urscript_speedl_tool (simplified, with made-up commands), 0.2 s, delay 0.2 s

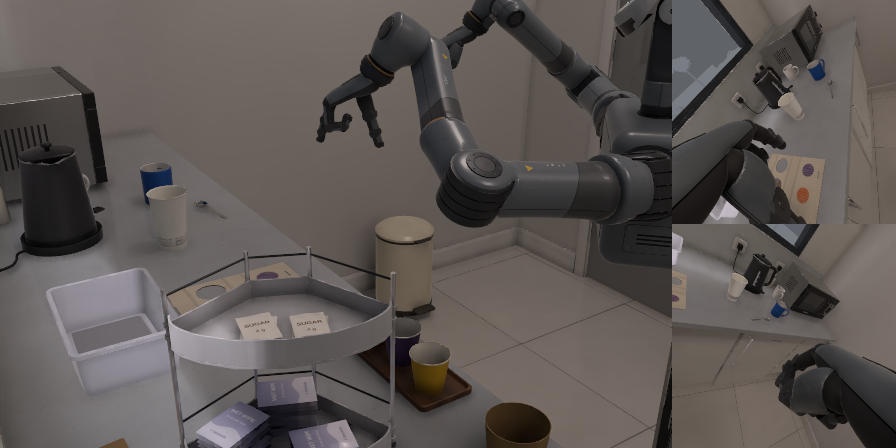R 252 373 1710, 0 100 0, -96 0 28, 0, tips 35 77 95, 29 107 123, 6 40 64, -13 38 59. L 13 392 1325, 0 100 0, 96 0 -28, 71, tips 17 13 122, 29 -105 124, 6 -44 75, -13 -40 67. Base. Camera 688, -1 39 92, 100 2 0

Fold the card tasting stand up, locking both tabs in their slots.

right: speedl(in_tool([0.000, 0.000, 0.000, 0.00, 0.00, 0.00]), a=5)
right: rq_move(255)
right: set_thumb([0.000, 0.000, 0.000])
right: set_index([0.000, 0.000, 0.000])
right: set_middle([0.000, 0.000, 0.000])
right: set_ring([0.000, 0.000, 0.000])
left: speedl(in_tool([0.000, 0.000, 0.000, 0.00, 0.00, 0.00]), a=5)
left: rq_move(67)
left: set_thumb([0.000, 0.000, 0.000])
left: set_index([0.000, 0.000, 0.000])
left: set_middle([0.000, 0.000, 0.000])
left: set_ring([0.000, 0.000, 0.000])
set_base([0.182, 0.002, 0.14])
